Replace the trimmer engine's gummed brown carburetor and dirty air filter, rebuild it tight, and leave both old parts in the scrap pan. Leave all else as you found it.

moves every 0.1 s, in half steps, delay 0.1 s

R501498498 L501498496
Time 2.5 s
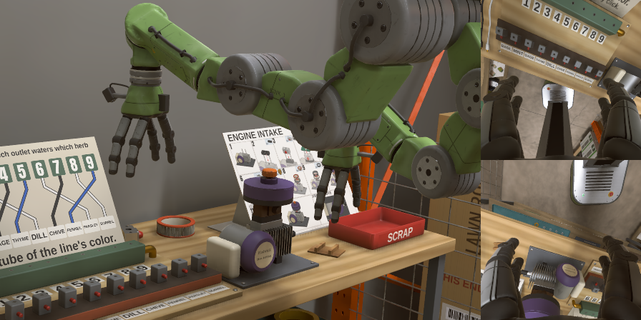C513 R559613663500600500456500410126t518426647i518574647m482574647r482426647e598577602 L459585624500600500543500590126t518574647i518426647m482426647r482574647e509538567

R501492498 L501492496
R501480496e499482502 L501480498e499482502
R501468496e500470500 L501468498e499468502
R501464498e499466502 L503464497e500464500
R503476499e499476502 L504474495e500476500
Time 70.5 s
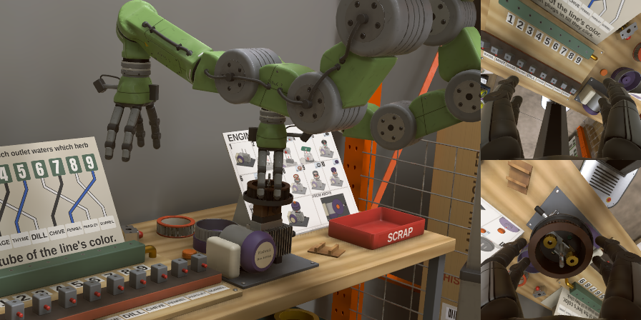C513 R523612698500600500497500400103t518441647i518560647m482560646r482441646e587567658 L450585654500600500531500595126t518574647i518426647m482426647r482574647e507539604

Rt500506500i500489500m500488500r500512500
Rt500504500i500490500m500499500r500501500
Rt500495501i500496501m500495501r500506501
Rt500501501i500490501m500488501r500514501
Rt500507501i500484500m500481500r500522500
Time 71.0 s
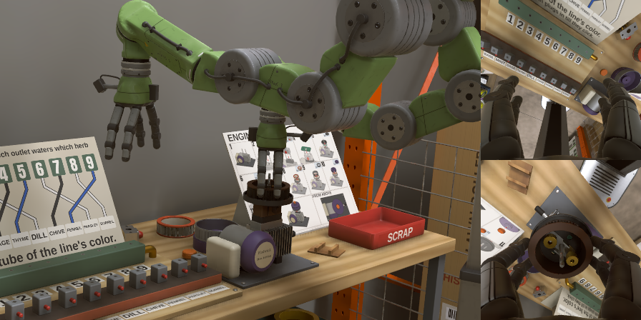C513 R523612698500600500497500400092t518445647i518552647m482552647r482447646e587567658 L450585655500600500531500595126t518574647i518426647m482426647r482574647e507539604

Ri500482500m500481500
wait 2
R503480499
R504460501
R515452512
R532458524500502500500
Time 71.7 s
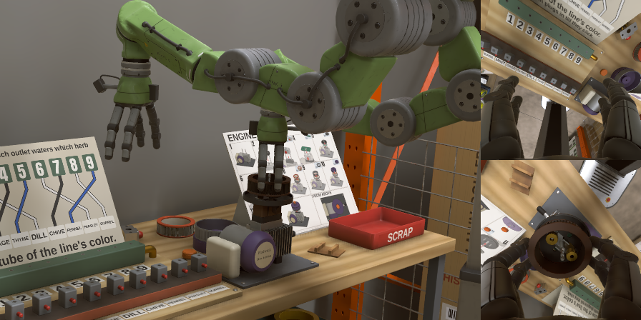C513 R523607699500600500497500400089t518446647i518550647m482551647r482447646e587565658 L450585655500600500531500595126t518574647i518426647m482426647r482574647e507539604

R558470551501508498500
R576480566500514500500m500481499
R588490574500518500500
R596492583503522499500m500475500
R592498580501522498500t500511499i500486498m500479498r500514498
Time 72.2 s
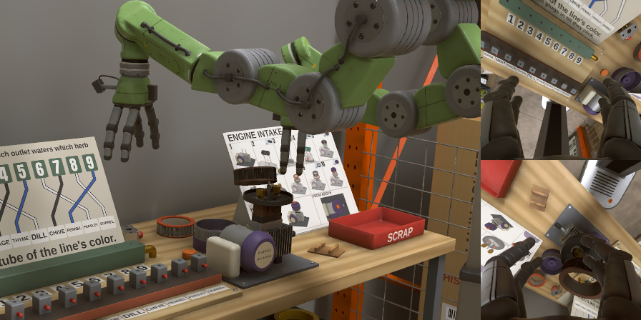C513 R539601713499600500487500401069t518452648i518537647m482540647r482464646e590560659 L450585654500600500531500595126t518574647i518426647m482426647r482574647e507539604

R589502578501522498500t500502499i500509499m500509500r500489500
R565502557501516498500t500500499i500512500
R531500526
hold
hold
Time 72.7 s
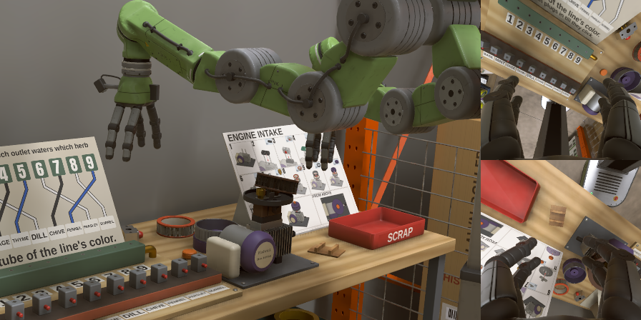C513 R555602727500600499474499403073t518455647i518544647m482545646r482456646e592560663 L450585655500600500531500595126t518574647i518426647m482426647r482574647e507539604

hold
hold
R503498499
R501490498e499490502 L501490498e497490501
R501474498e499476502 L501474496e497476501
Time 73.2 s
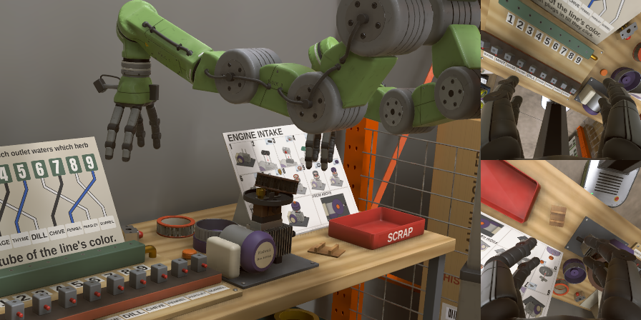C513 R555602727500600500474500403074t518455647i518545647m482545646r482455646e592560663 L450585655500600500531500595126t518574647i518426647m482426647r482574647e507539604

R501462496e499464502 L501462496e497462501
R501462496e499466502 L501464496e497464501
R501474496e499476502 L501474496e497476501
L501490496e497490501
hold
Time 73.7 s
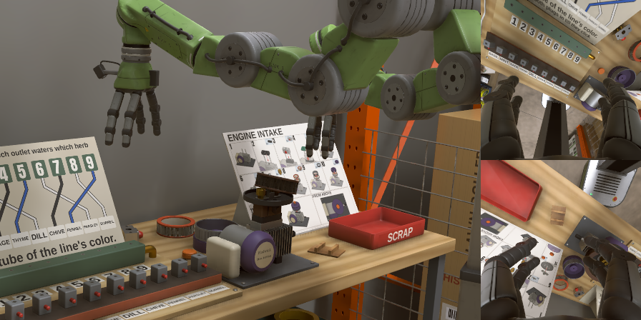C513 R555594727500600500474500403074t518455647i518545647m482545646r482455646e592552663 L450577654500600500531500595126t518574647i518426647m482426647r482574647e507532604

R501500498
hold
hold
R485500482496476505500t500495500i500506500m500505500r500494500e497510501 Le497498501
R468504465494450511500t500489500i500511500m500511500r500489500
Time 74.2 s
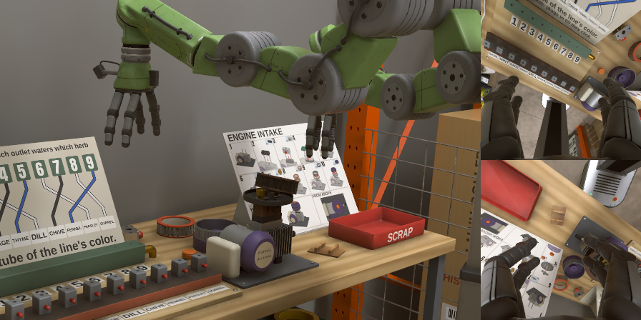C513 R554595727500600500475500403074t518455647i518545647m482545646r482455646e592552663 L450578655500600500531500595126t518574647i518426647m482426647r482574647e507532604

R447508445493430514500t500484500i500516500m500515500r500484500
R434508434494422517500t500484500i500516500m500516500r500484500
R426510427495418520500
R428512428494418521500m500506500r500494500
R441510439497430520500
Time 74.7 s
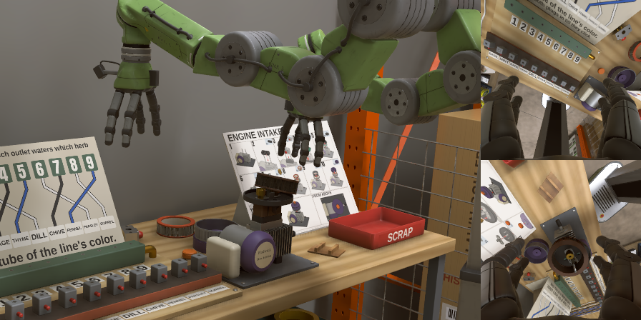C513 R539597712489599490539495408114t518435647i518565647m482565647r482435647e592554660 L450578655500600500531500595126t518574647i518426647m482426647r482574647e507532604

R459506455498444516500
R477502475500466513500 L503498497
R491500488
R499500496499496502500
Re497512503
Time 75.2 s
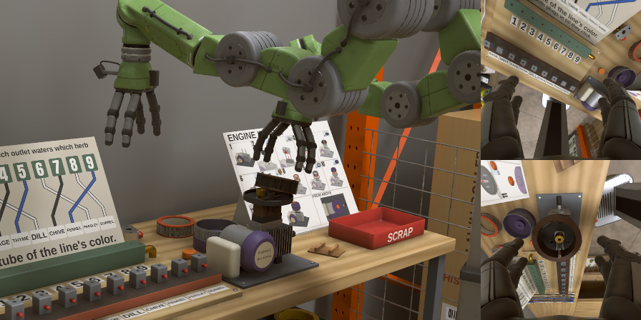C513 R531598704484597485568500427115t518434647i518565647m482566647r482434647e592555658 L450578654500600500531500595126t518574647i518426647m482426647r482574647e507532604

hold
hold
hold
R493524502492500504500
R485548505488500504500
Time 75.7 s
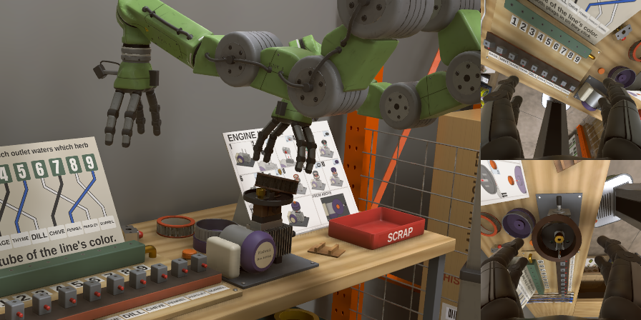C513 R530599704484597484569500428115t518434647i518565647m482566647r482434647e592556659 L450578654500600500531500595126t518574647i518426647m482426647r482574647e507532604

R488556504490500503500
R494546500
R499528497
hold
hold
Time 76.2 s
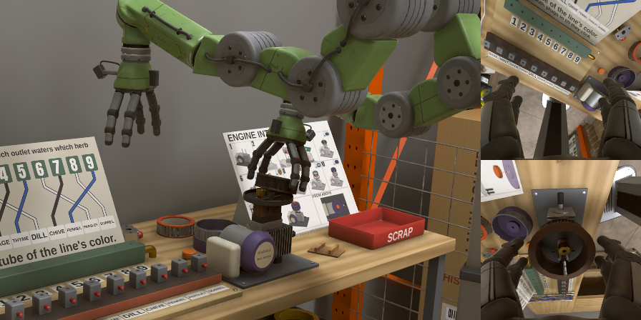C513 R528610705482596478569496428115t518434647i518565647m482566647r482434647e590561661 L450578655500600500531500595126t518574647i518426647m482426647r482574647e507532604

R503498497t500504500i500498500m500497500r500503500
Rt500510500i500493500m500492500r500508500
Rt500512500i500489500m500488500r500512500
Rt500509500i500489500m500488500r500512500
Rt500505500i500489500m500488500r500512500
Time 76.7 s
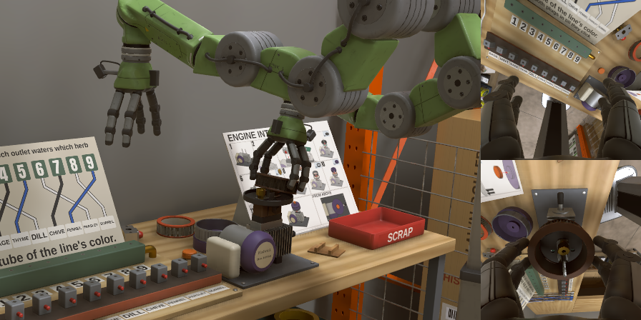C513 R528610705482596479569497428096t518445647i518557647m482557647r482443647e590561661 L450578654500600500531500595126t518574647i518426647m482426647r482574647e507532604

Rt500504500i500490500m500495500r500510500
Rt500494500i500499500m500499500r500501500
Rt500499501i500494501m500492501r500508501
Rt500505501i500487500m500485500r500515500
Rt500510501i500482500m500481500r500520500
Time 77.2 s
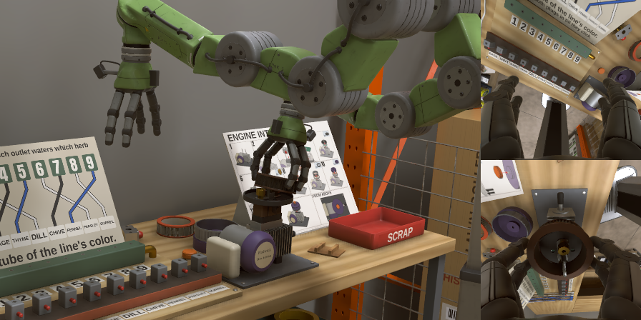C513 R528610705482596479569497428090t518445647i518551647m482550647r482447647e590561661 L450578654500600500531500595126t518574647i518426647m482426647r482574647e507532604

hold
hold
Rr500520499
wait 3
R503478499
R503456499
R506436502
R514432507498502499500
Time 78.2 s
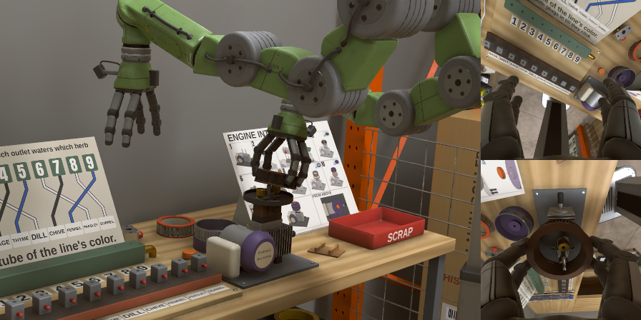C513 R528604705482596479569497428088t518446648i518550647m482549647r482448647e590558661 L450578655500600500531500595126t518574647i518426647m482426647r482574647e507532604

R540448531499512496500
R568472554498522493500
R584492568498534489500
R588504574499542485500
R590518575500548483500
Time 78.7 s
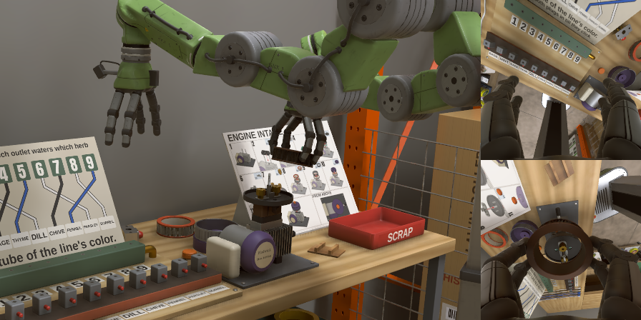C513 R540596715483596480558493419088t518446648i518550647m482549647r482448646e591553664 L450578654500600500531500595126t518574647i518426647m482426647r482574647e507532604

R588528574501550485500
R587536571501550485500
R584542568501550485500
R584548568504550484500
R583550570505550487500
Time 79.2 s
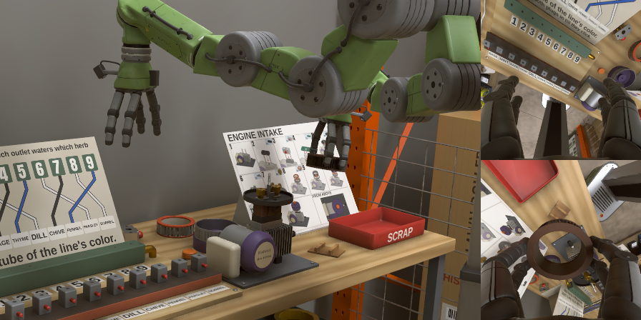C513 R562603734488598485517487402088t518446648i518550647m482549647r482448646e593556671 L450578655500600500531500595126t518574647i518426647m482426647r482574647e507532604

R583548570505550487500
R584548568505550487500
R582548568507550487500
R582548568508550490500
R582548568508552490500
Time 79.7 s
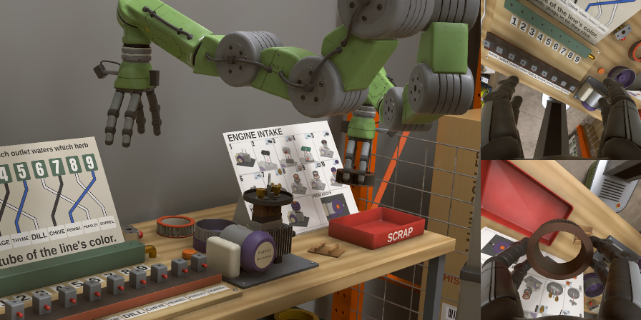C513 R583616753494599491473490404088t518446648i518550647m482549647r482448646e597562682 L450578655500600500531500595126t518574647i518426647m482426647r482574647e507532604

R582550568508552490500
R578558566507550492500
R570566559509544493500
R549566541508534494500
R528558523508522496500
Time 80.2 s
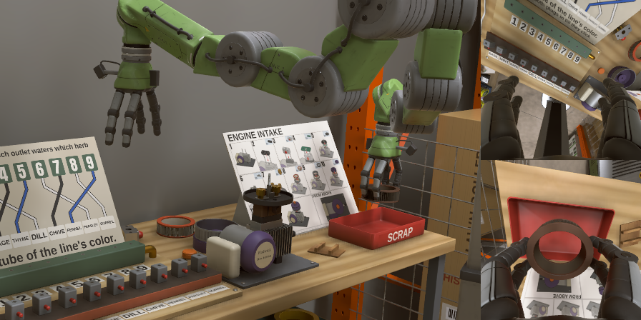C513 R603631770498600497435497424088t518446648i518550647m482549647r482448646e602565695 L450578655500600500531500595126t518574647i518426647m482426647r482574647e507532604

R512534508
R504514501
hold
hold
hold
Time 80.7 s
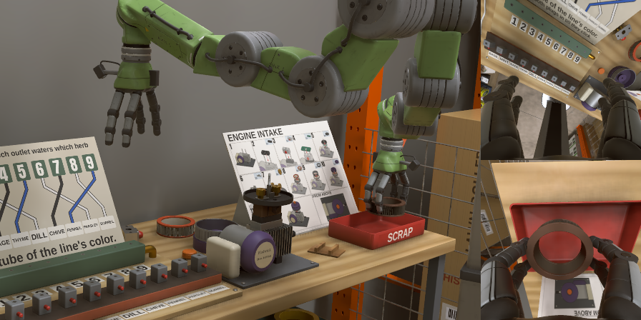C513 R607639773500600500428500431088t518446648i518550647m482549647r482448646e603566697 L450578654500600500531500595126t518574647i518426647m482426647r482574647e507532604

hold
hold
hold
hold
R501498496500502500500
R499502496
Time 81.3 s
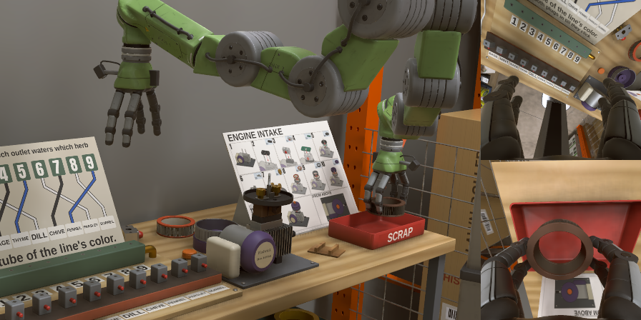C513 R607639774500600500428500431088t518446648i518550647m482549647r482448646e603566697 L450578655500600500531500595126t518574647i518426647m482426647r482574647e507532604

R497516497
R495532496
R497550497
R499558496
R501546498
